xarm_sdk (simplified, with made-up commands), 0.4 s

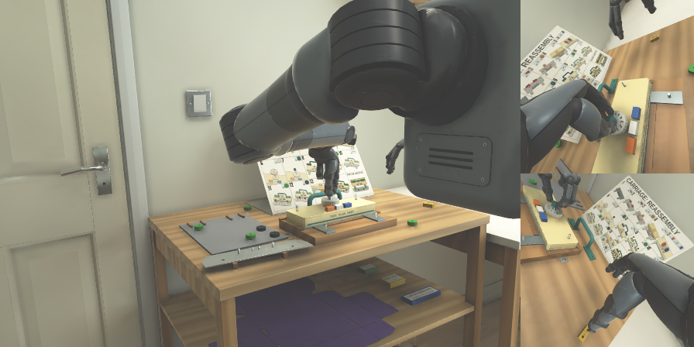R 616 -435 122, 0 0 -100, 85 53 0, 96, tips 16 -9 123, 29 103 124, 6 103 125, -18 103 121. L 627 -138 101, 1 0 -100, -68 74 -1, 10, tips 17 -30 124, 25 -58 124, 6 -56 125, -13 -42 58. Base. Camera -252 546 356, 87 -46 -18, -47 -88 -4
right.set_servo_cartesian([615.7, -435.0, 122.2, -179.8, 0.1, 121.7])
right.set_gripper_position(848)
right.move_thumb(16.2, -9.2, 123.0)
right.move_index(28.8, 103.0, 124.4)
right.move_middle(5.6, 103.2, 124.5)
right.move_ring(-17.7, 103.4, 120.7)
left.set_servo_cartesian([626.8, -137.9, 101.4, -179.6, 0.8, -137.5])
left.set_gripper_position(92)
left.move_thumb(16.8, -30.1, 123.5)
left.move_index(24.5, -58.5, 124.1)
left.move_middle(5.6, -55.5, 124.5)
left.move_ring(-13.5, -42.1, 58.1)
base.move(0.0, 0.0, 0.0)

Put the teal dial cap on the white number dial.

right.set_servo_cartesian([615.4, -435.0, 122.5, -179.9, 0.1, 121.7])
right.set_gripper_position(841)
right.move_thumb(16.4, -9.1, 123.1)
right.move_index(28.6, 102.9, 124.4)
right.move_middle(5.6, 103.3, 124.5)
right.move_ring(-17.4, 104.0, 120.6)
left.set_servo_cartesian([627.1, -138.0, 93.6, -179.7, 0.8, -137.5])
left.set_gripper_position(0)
left.move_thumb(17.0, -35.8, 122.3)
left.move_index(24.6, -56.1, 123.4)
left.move_middle(5.6, -52.9, 123.0)
left.move_ring(-13.3, -42.1, 58.0)
base.move(0.1, 0.0, 0.0)
